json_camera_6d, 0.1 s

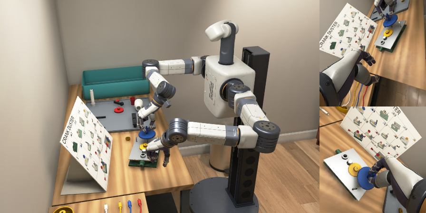R -64 113 1564, 2 89 46, -97 12 -19, 5, tips 15 36 124, 24 56 126, 6 57 125, -10 43 56, -22 41 51. L -1 227 1303, 2 89 46, 78 27 -57, 40, tips 15 -20 124, 23 -75 125, 6 -75 125, -10 -41 65, -22 -39 59. Base. Camera 926, -2 -89 -45
{"right": {"position": [-0.064, 0.113, 1.564], "rotation": [0.222, 0.442, -0.869, -0.975, 0.118, -0.189], "gripper": 0.005, "thumb": [0.015, 0.036, 0.124], "index": [0.024, 0.056, 0.126], "middle": [0.006, 0.057, 0.125], "ring": [-0.010, 0.043, 0.056], "little": [-0.022, 0.041, 0.051]}, "left": {"position": [-0.001, 0.227, 1.303], "rotation": [0.630, -0.365, 0.685, 0.776, 0.273, -0.568], "gripper": 0.040, "thumb": [0.015, -0.020, 0.124], "index": [0.023, -0.075, 0.125], "middle": [0.006, -0.075, 0.125], "ring": [-0.010, -0.041, 0.065], "little": [-0.022, -0.039, 0.059]}, "base": [0.000, 0.000, 0.000]}

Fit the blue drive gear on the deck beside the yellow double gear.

{"right": {"position": [-0.063, 0.118, 1.566], "rotation": [0.224, 0.440, -0.870, -0.974, 0.119, -0.191], "gripper": 0.000, "thumb": [0.017, 0.049, 0.120], "index": [0.023, 0.049, 0.123], "middle": [0.006, 0.050, 0.122], "ring": [-0.010, 0.043, 0.056], "little": [-0.021, 0.041, 0.052]}, "left": {"position": [-0.001, 0.227, 1.304], "rotation": [0.630, -0.365, 0.686, 0.776, 0.274, -0.568], "gripper": 0.040, "thumb": [0.015, -0.019, 0.124], "index": [0.023, -0.075, 0.125], "middle": [0.006, -0.075, 0.125], "ring": [-0.010, -0.041, 0.065], "little": [-0.021, -0.039, 0.059]}, "base": [0.000, 0.000, 0.000]}
